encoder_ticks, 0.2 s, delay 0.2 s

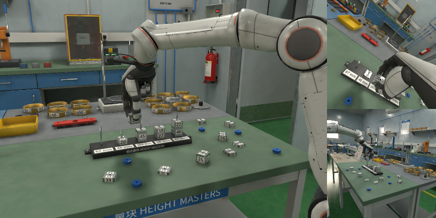R joints -31 12 83 -40 64 23, 644 284 926, -2 -1 -100, 100 -2 -2, 29, tips 21 40 176, 34 91 178, 9 91 178, -15 61 80, -31 59 72. Torso joints 267. Base. Camera -243 532 1219, 89 -36 -29, -38 -93 1
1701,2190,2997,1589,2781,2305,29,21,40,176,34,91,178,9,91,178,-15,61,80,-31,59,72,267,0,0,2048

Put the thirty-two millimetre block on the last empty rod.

1642,2338,2799,1548,2854,2319,14,23,62,170,32,81,175,9,81,174,-15,61,80,-31,59,72,267,0,0,2048
